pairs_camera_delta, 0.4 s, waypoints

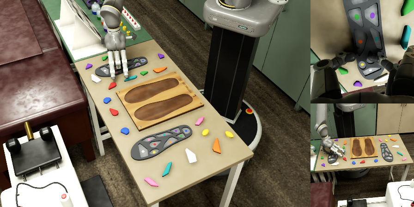R -184 -197 1550, 2 76 65, 16 64 -75, 32, tips 0 -29 158, 30 123 158, 0 26 160, -30 123 158. Base. Camera 986, -1 -69 -72

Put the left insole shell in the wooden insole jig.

position x=+0 y=+0 z=+0 grip=-20 thumb thumb_x=+0 thumb_y=+7 thumb_z=-1 index index_x=+0 index_y=+1 index_z=-1 middle middle_x=+0 middle_y=-10 middle_z=-2 ring ring_x=+0 ring_y=+1 ring_z=-1 | base forward=+0 left=+0 turn_left=+0.0
